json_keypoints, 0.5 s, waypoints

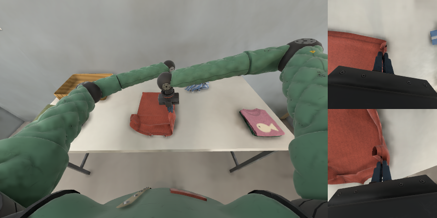R 583 -43 915, -2 -15 -99, -9 -98 15, 4. L 851 -51 848, 0 -8 -100, -4 -100 8, 4. Base. Head 0 48. Camera 144 -2 1424, 66 0 -75, 0 -100 0
{"right": {"points": [585.0, -25.1, 1033.3, 584.2, -31.1, 912.9, 582.0, -54.7, 916.4]}, "left": {"points": [851.6, -41.1, 967.5, 850.8, -63.2, 848.9, 851.7, -38.9, 846.9]}, "base": [0.0, 0.0, 0.000], "head": [0.001, 0.836]}

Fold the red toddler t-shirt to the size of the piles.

{"right": {"points": [583.6, 37.7, 1011.0, 581.1, 19.5, 891.7, 577.8, -5.4, 898.4]}, "left": {"points": [852.1, -9.6, 960.6, 851.1, -45.0, 845.2, 852.0, -19.6, 840.3]}, "base": [0.0, -0.1, -0.001], "head": [0.001, 0.835]}
